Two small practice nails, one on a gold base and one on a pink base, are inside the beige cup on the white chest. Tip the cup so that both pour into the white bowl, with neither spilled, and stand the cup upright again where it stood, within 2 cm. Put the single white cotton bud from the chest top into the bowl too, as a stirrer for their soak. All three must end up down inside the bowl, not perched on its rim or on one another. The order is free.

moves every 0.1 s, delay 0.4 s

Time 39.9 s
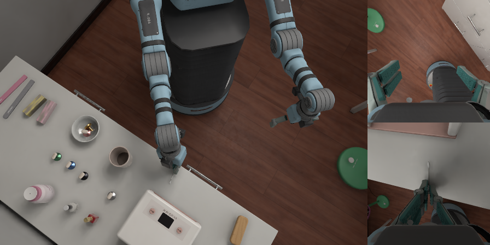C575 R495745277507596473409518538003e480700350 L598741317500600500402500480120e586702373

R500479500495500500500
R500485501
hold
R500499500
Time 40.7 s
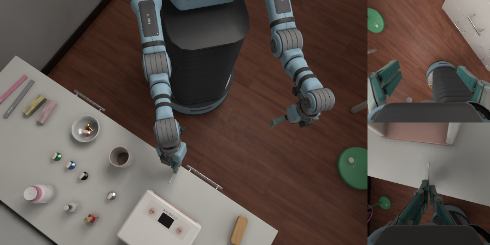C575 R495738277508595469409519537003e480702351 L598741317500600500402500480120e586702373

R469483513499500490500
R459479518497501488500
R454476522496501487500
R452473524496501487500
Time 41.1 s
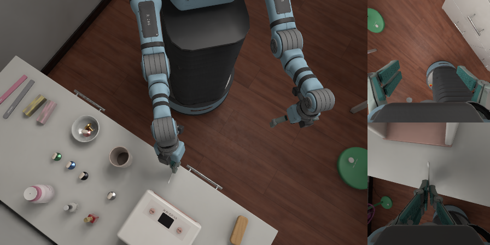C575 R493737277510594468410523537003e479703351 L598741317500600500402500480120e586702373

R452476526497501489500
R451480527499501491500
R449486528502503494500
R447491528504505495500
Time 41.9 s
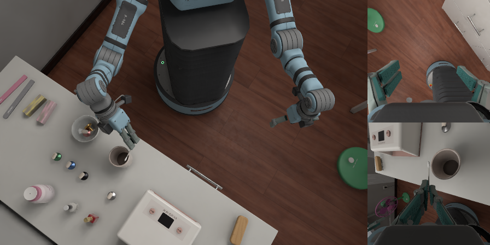C575 R457720296533585458422549538003e437713362 L598741317500600500402500480120e586702373

R447514528510508498500
R450514527510508497500
R460516522509506496500
R472519515508505495500
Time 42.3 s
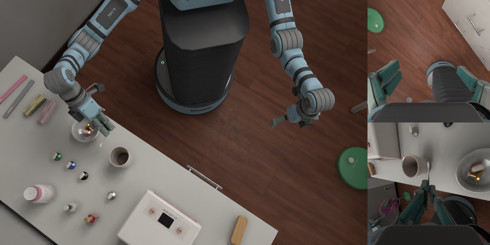C575 R435722306535587464429549550003e418708374 L598741317500600500402500480120e586702373

R482518509506503496500
R490513505504501497500
R495509501
R497507498501500500500
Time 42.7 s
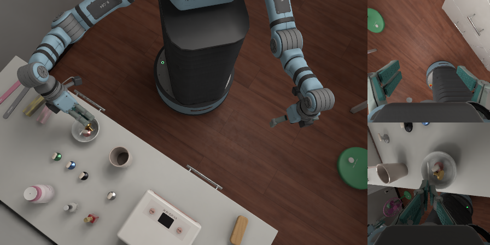C575 R416729316537589472437546562003e406701386 L597741317500600500402500480120e586702373

R498504497
hold
hold
hold
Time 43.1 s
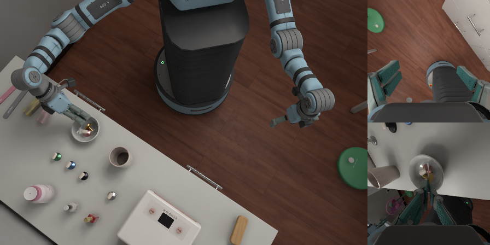C575 R412734318541588476440546566003e406701387 L598741317500600500402500480120e586702373

R500500501500500500510
R500500500500500500509
R500500500
hold
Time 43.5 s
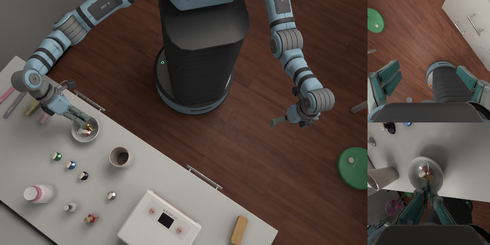C575 R412734317540588476440545566003e407702385 L598741317500600500402500480120e586702373

hold
hold
R500492500
R499484500500500501505
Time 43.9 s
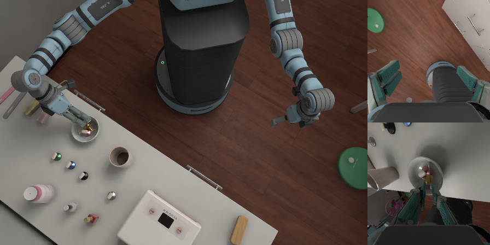C575 R412734317540588476440545566015e407702385 L598741317500600500402500480120e586702373

R496475502499500505500
R492469504497500509536
R488468505496500512500
R487470506496499514540
R487474507496500515533
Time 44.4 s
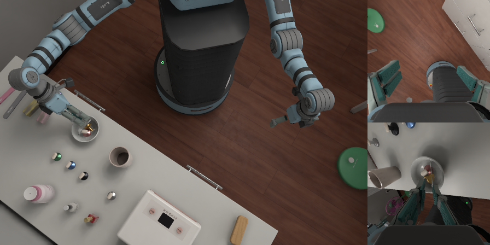C575 R411730317539589476439545566020e407701385 L598741317500600500402500480120e586702373

R489477507496500514516
R492482505497500510500
R494488504498500506500
R497495502499500503500
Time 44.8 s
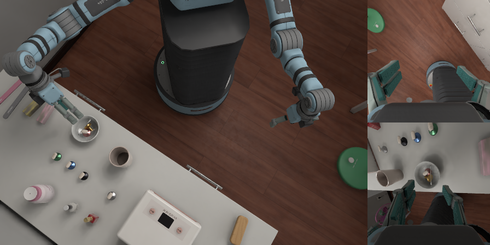C575 R407718319522593471432536563075e405696386 L598741317500600500402500480120e586702373

R499498501
hold
hold
hold
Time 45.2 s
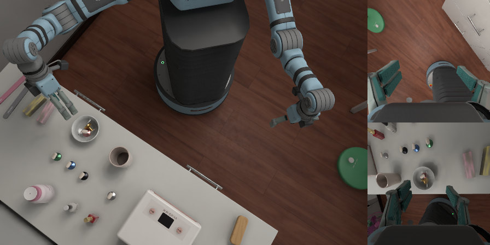C575 R404711321510594467428529563080e403692389 L598741317500600500402500480120e586702373

hold
hold
hold
hold
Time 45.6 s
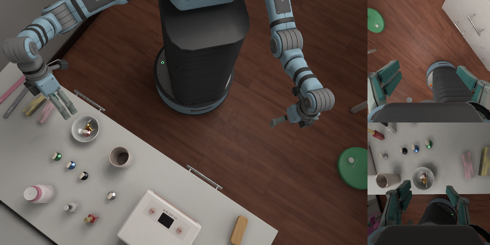C575 R403711321509594467428529562080e402692389 L598741317500600500402500480120e586702373

hold
hold
hold
hold
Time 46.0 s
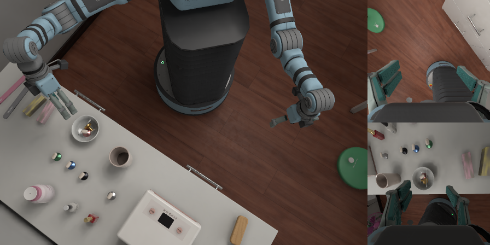C575 R403711321509594467428529562080e402692389 L598741317500600500402500480120e586702373

hold
hold
hold
hold
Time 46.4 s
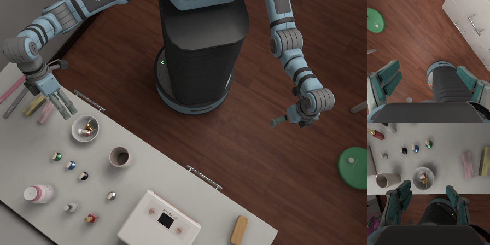C575 R403711321509594467428529562080e402692389 L598741317500600500402500480120e586702373

done
